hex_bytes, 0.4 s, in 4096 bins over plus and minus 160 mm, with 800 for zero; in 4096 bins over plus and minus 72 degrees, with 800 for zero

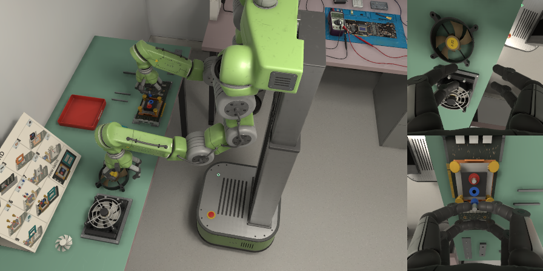R -244 1211 1108, 1 100 9, -99 0 16, 8, tips 18 -12 131, 18 12 131, -18 5 131, -18 -6 130. L -301 1180 659, 0 100 0, 100 0 6, 61, tips 18 38 141, 18 -38 140, -18 -39 140, -18 39 140. Base. Camera 1295, 0 82 58, 100 0 0

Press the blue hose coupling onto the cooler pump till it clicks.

83E7FA8E580280081FFFF8008008007F37FF7FE8008008008008008008007FF80080080080083A800800800800800800800800800800800800800800800
